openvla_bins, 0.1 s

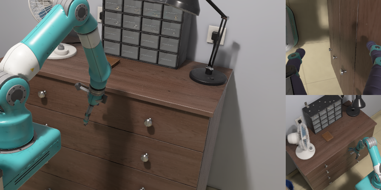R -197 72 1373, -21 70 68, 37 -59 72, 106, tips 0 -56 123, 10 60 123, -10 79 113. Camera 1463, 8 -89 -44

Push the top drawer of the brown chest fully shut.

126 120 116 123 127 130 255 128 127 128 128 128 128 128 127 129
